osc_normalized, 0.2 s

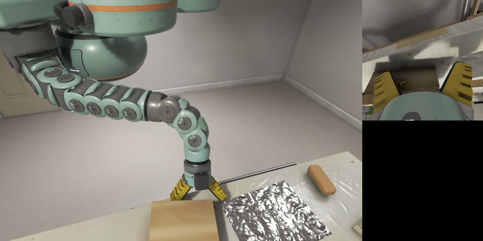R 265 546 24, 35 25 -90, -59 81 0, 87. Camera 528 629 521, -69 -37 -63, -48 88 1

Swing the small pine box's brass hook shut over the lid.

[-0.003, -0.015, 0.022, 0.000, 0.000, 0.000, -1.00]
